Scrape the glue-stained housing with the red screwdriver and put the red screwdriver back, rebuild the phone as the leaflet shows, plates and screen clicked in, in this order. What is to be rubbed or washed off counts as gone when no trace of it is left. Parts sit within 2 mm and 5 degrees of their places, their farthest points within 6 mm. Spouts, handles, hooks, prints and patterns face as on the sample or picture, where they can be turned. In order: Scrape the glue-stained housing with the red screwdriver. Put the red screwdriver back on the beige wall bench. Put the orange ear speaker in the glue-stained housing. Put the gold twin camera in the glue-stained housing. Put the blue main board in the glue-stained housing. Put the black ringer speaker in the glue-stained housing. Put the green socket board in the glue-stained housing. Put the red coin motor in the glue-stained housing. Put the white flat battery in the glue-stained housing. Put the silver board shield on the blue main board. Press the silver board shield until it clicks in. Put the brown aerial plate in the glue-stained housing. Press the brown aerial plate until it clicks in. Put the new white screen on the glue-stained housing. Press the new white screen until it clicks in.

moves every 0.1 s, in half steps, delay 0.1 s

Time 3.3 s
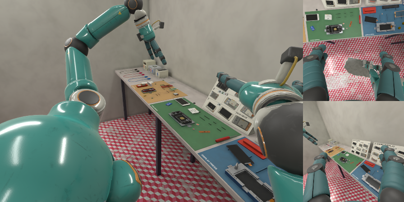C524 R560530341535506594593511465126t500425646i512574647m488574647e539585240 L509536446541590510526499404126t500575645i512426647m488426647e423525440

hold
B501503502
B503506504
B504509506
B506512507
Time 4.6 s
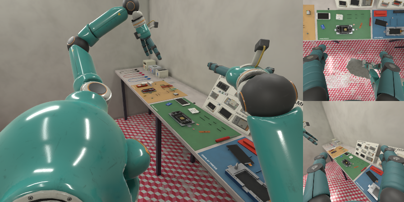C524 R563530373526506596596511473126t500425646i512574647m488574647e552585271 L503536474540590514535499406126t500575645i512426647m488426647e417525460

B515533521
B515535522
B516536523
L499500501 B516537523
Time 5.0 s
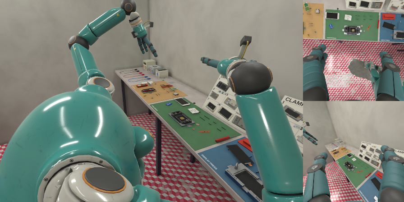C524 R563530397520506598597511480126t500425646i512574647m488574647e559585293 L497536493539590517541499409126t500575645i512426647m488426647e413525473

R500498500 B517538524
B517539524
B517540525
B518541525
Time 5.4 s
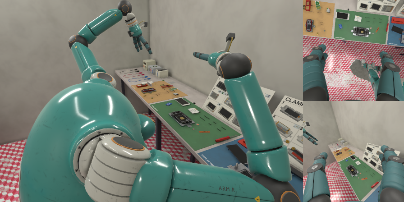C524 R562530423513506599598511487126t500425646i512574647m488574647e565585320 L489536514538590520548499412126t500575645i512426647m488426647e406525488

B518540525
B518540525
B517540525
B517539525
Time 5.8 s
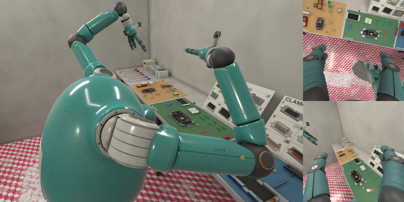C524 R559530450505506600599511494126t500425646i512574647m488574647e570585347 L479536535536590523554499416126t500575645i512426647m488426647e398525503

B517538524
B517538523
B516537523
B515535522
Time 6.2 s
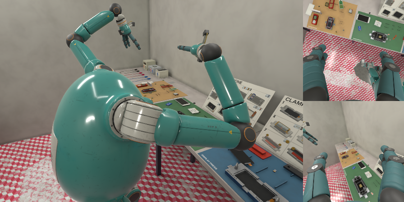C524 R554530475498506600599511501126t500425646i512574647m488574647e572585373 L468536554535590525560499420126t500575645i512426647m488426647e390525516

B515534521
B515532520
B514530519
B512528518
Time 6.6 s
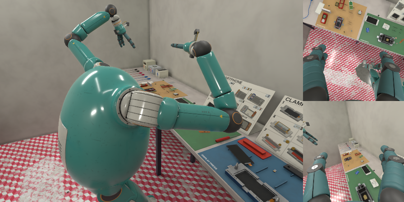C524 R548530496492506599599511508126t500425646i512574647m488574647e573585395 L457536569533590527565499424126t500575645i512426647m488426647e382525527

B511527517
B511524515
B510521513
B508518512
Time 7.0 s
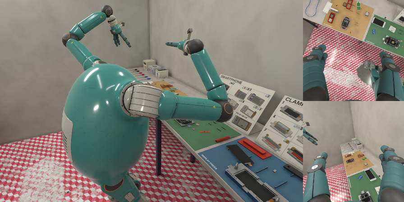C524 R542530511487506599599511512126t500425646i512574647m488574647e572585412 L448536581532590529568499427126t500575645i512426647m488426647e375525534

B507516510
B506513508
B505510506
B503507505
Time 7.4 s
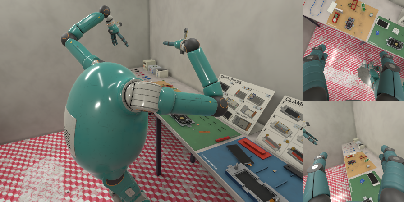C524 R539530520485506599598511515126t500425646i512574647m488574647e572585421 L443536587531590529570499429126t500575645i512426647m488426647e372525539

B502505503
hold
hold
hold
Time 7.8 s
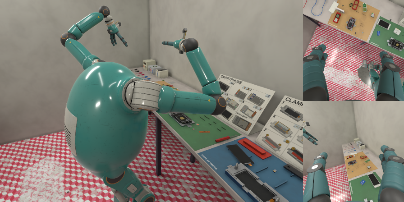C524 R539530521484506599598511515126t500425646i512574647m488574647e571585423 L442536588531590530571499429126t500575645i512426647m488426647e371525540

hold
hold
hold
hold
